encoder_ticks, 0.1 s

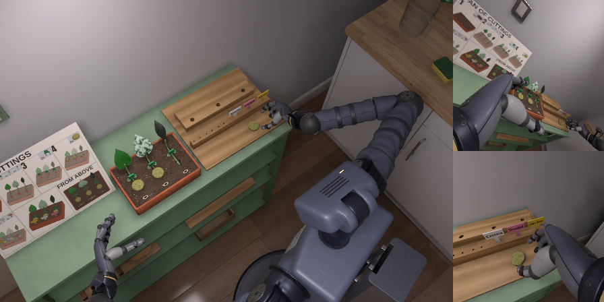R joints 35 88 -59 131 16 -51 139, 491 -353 70, 52 42 -75, 63 -78 0, 37, tips 15 11 124, 16 82 126, 6 44 74, -10 40 66, -21 39 59. L joints 27 26 29 102 87 -93 44, 516 303 254, 1 -98 -19, -100 -2 6, 96, tips 15 12 123, 21 -106 124, 4 -106 125, -13 -107 122, -28 -104 102. Torso joints 617. Base. Camera 56 451 1480, 29 -38 -88, -78 -63 2
2449,3055,1374,3538,2235,1463,3624,37,15,11,124,16,82,126,6,44,74,-10,40,66,-21,39,59,2358,2343,2383,3208,3039,992,2553,96,15,12,123,21,-106,124,4,-106,125,-13,-107,122,-28,-104,102,617,0,0,2048

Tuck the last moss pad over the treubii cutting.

2442,3015,1369,3515,2212,1451,3623,37,15,11,124,16,83,126,6,43,74,-10,40,66,-22,39,59,2359,2343,2382,3207,3039,992,2552,96,15,12,123,21,-106,124,4,-106,125,-13,-107,122,-28,-104,102,617,0,0,2048
